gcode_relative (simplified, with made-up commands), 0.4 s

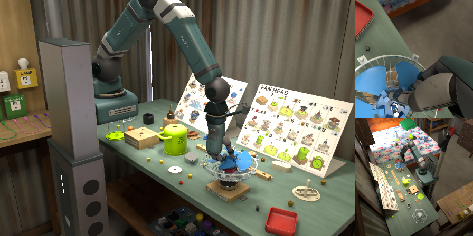R 237 -449 139, 58 17 -80, -77 -23 -60, 0, tips 43 35 123, 20 42 116, 5 40 64. Base. Camera -470 -1103 615, 58 74 -33, 79 -62 0

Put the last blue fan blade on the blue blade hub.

G91 G1 X2.5 Y0.4 Z-2.2 A0.0 B0.0 C0.5 S0.0
